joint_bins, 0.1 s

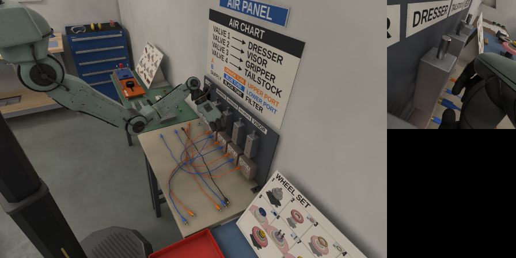R joints 10 35 75 -45 -98 96, 695 -268 170, 24 -19 -95, -38 -92 8, 16, tips 22 31 129, 23 81 131, 8 52 90, -13 49 79. Torso joints 744. Base. Camera -123 -789 889, 61 52 -60, 65 -76 1

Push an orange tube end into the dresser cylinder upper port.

128 124 137 127 124 125 37 128 128 128 128 128 128 128 128 128 128 128 128 128 128 128 128
